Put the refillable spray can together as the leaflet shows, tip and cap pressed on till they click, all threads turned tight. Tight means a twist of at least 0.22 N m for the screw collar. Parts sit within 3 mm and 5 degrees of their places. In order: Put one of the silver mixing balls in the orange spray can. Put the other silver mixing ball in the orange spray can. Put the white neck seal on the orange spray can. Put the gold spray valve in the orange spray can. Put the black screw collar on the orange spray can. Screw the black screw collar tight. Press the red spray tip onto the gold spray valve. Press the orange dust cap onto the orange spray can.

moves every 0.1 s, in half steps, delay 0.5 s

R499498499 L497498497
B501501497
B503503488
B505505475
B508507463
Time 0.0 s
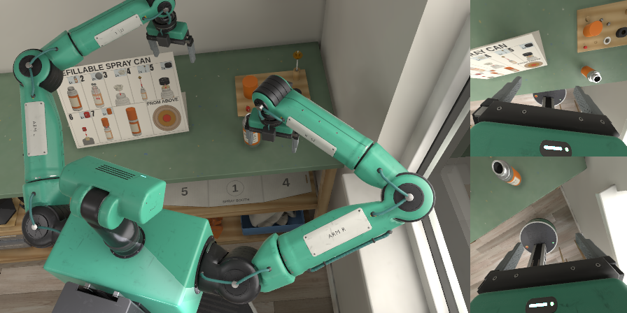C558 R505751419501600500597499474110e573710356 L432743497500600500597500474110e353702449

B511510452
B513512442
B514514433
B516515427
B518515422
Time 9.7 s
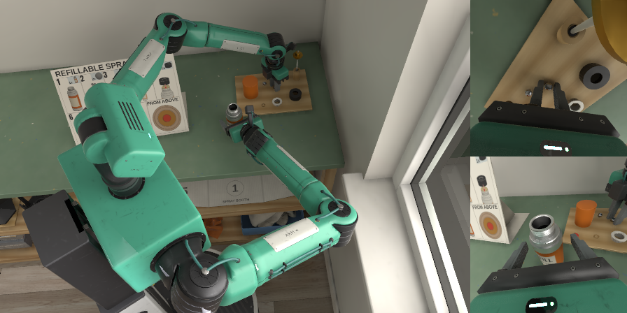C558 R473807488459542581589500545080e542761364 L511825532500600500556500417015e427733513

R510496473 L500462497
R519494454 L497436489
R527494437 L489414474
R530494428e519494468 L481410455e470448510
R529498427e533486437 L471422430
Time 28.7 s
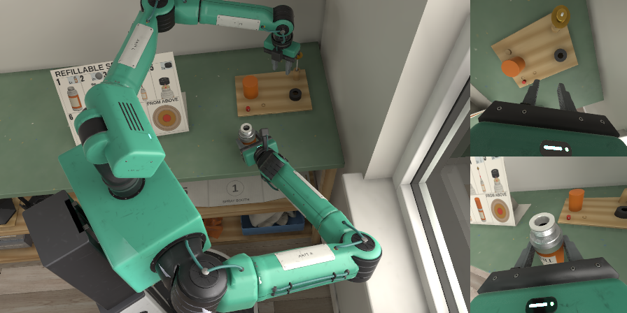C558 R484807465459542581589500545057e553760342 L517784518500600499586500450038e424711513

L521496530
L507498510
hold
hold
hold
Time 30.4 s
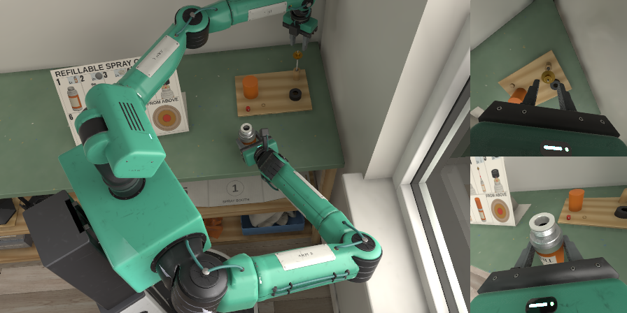C558 R484807465459542581589500545057e553761342 L532783544500600500581500441038e448719503

L496510496
hold
hold
hold
L499496496500500500462
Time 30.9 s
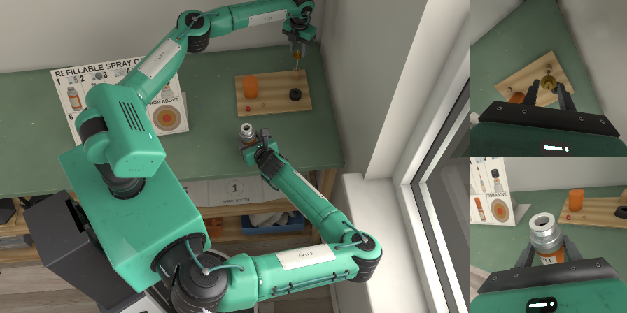C558 R484807465459542581589500545057e553761342 L532792544500600500580500440038e448723503

hold
hold
hold
L497484497
L497460497
L497430497
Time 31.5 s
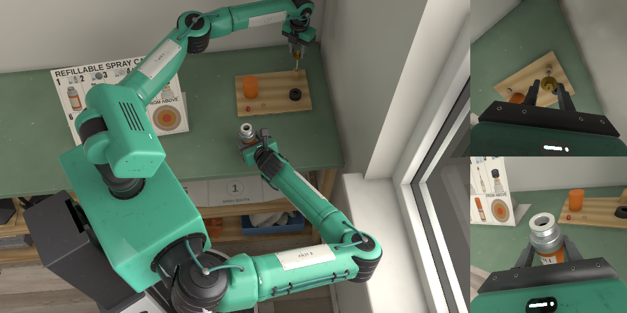C558 R484807465459542581589500545057e553761342 L532793544500600500580500441026e448724503

L499402496
L493390487
L485394470500502500500e479442504
L468418447500506500500
L451450422500510500500
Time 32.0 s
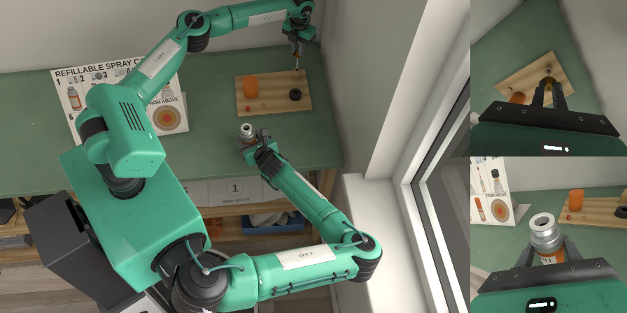C558 R484807465459542581589500545057e553761342 L532790544500600500580500441016e448722503

L442476406500512500500
L437484399497512500500
L439484398497512500500
L440482396499512501500e446482514
L440482396499512501500e455478508
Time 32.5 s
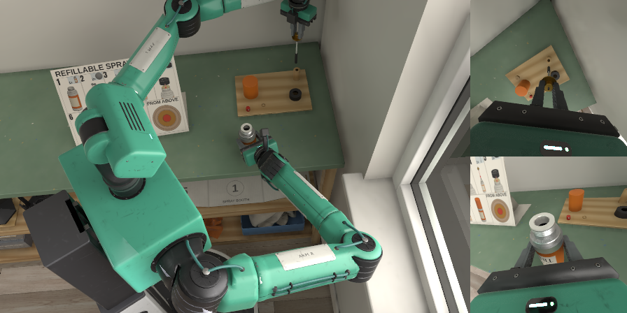C558 R484807465459542581589500545057e553760342 L529766538500600500579500439016e441708506

L439482398499512501500
L439484398499512501500
L440484399499512501500
L440484399499512501500
L439482398499514501500e480486500
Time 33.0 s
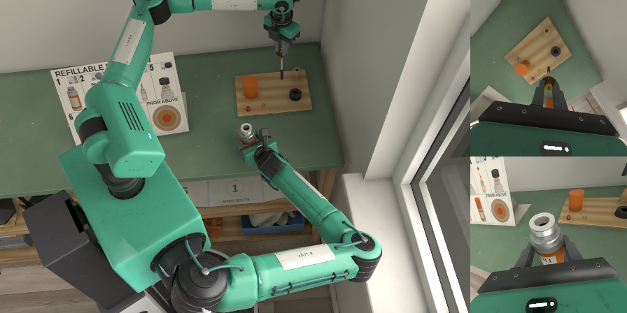C558 R484807465459542581589500545057e553760342 L514761513501600501572500431016e420702512

L439482398499514501500e484482498
L440484399499512501500e492484497
L449486410499510501500e499486496
L461490429499508501500
L475492454
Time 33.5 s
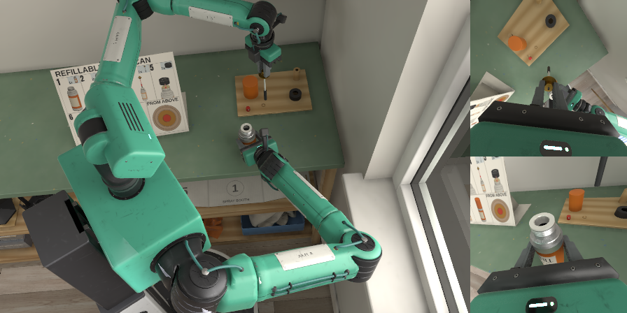C558 R484807465459542581589500545057e553760342 L499757488501600501564500423016e410698514

L489496477497502500500
hold
hold
hold
hold
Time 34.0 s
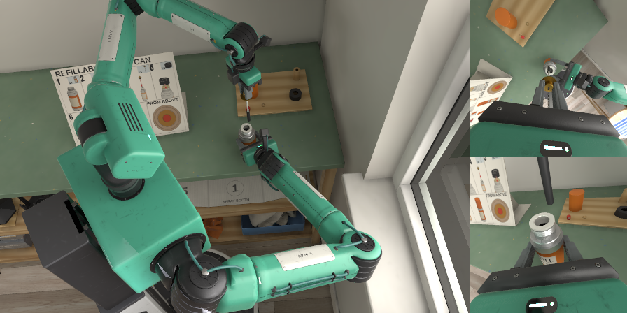C558 R484807465459542581589500545057e553760342 L486753465501600501556500417016e407694513

L499514496
L499536496501500501500
L497564497
L500582497e515532507
L500592497e514534509
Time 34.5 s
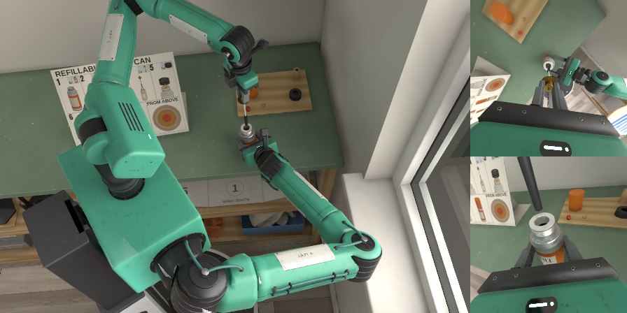C558 R484807465459542581589500545057e553760342 L485753462501600499556499417016e407694513

L499590496e520538506
L497574497e516534504
L497556497
L500540497
L499534496
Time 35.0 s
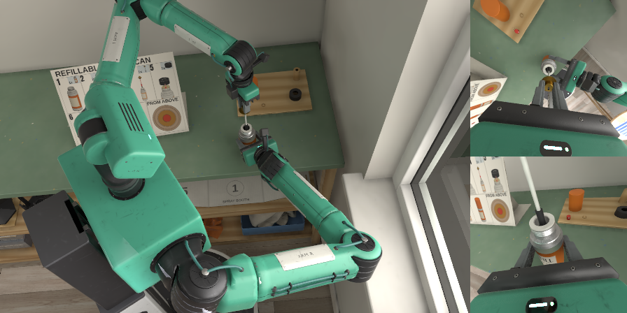C558 R484807465459542581589500545057e553760342 L485768462500600500556500417016e409699514

L500530497
L497528497
L499516499
hold
hold
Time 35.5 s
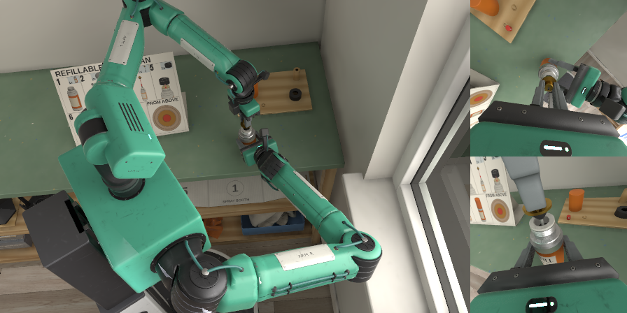C558 R484807465459542581589500545057e553760342 L485784462500600500556500417016e412707515

L500500497500500500517
hold
hold
hold
L499484496
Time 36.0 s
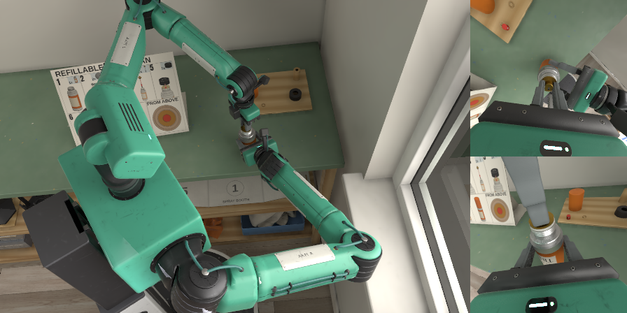C558 R484807465459543581589500545057e553760342 L485789462500600500556500417016e413709516

L497464497
L508456509501496499530
L527468533501488499500e500484497
L543494553500480500500e509496497
L555524567500474500500e520512497
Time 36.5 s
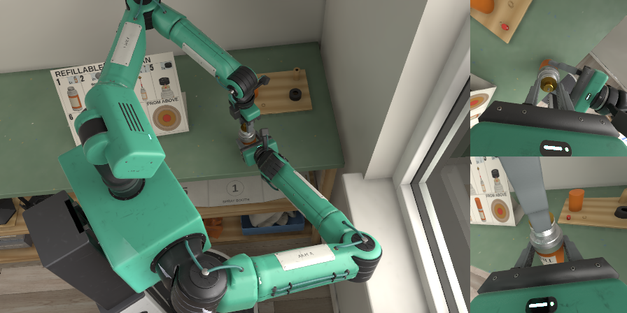C558 R484807465459542581589500545057e553760342 L485789462500600500556500417033e413710516

L560542573500472500500
L562546574500470500500
L562546574501470499500
L560544576501472499500
L560544576501472499500e544528491
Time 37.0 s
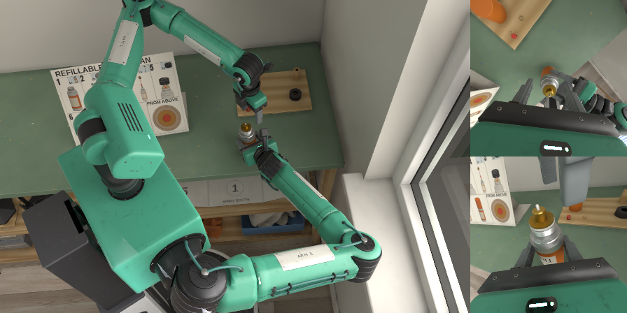C558 R484807465459542581589500545057e553760342 L491784470500600500564500423063e412706515

L562544574501470499500e551526486
L563546573501470499500e554530484
L562546574503472500500
L560544573503472500500
L559544571501472499500
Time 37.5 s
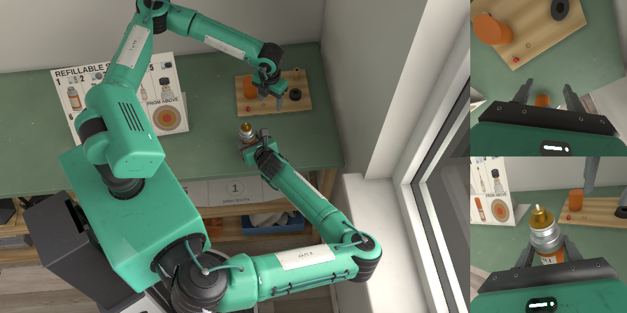C558 R484807465459542581589500545057e553760342 L507796491500600499582500442063e419714515

L552538564501474499500
L541528547501480499500
L525516526501488499500
L508506509
hold
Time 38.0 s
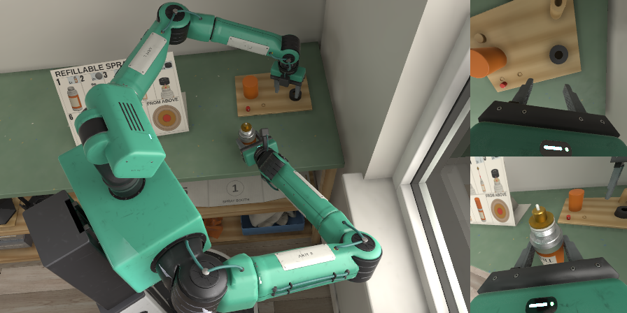C558 R484807465459542581589500545057e553761342 L522808512499600500594501466063e433722511

hold
L500496497501500499500
L500504497
L500516497
L499530499
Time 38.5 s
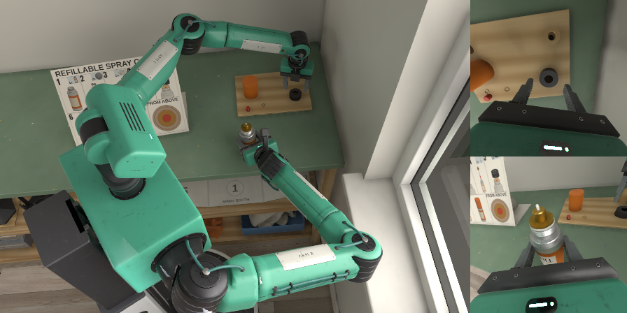C558 R484807465459542581589500545057e553761342 L530814521499600499597500478063e442729507

L499540499
L497540500
L497530500
L499516499
L500506497
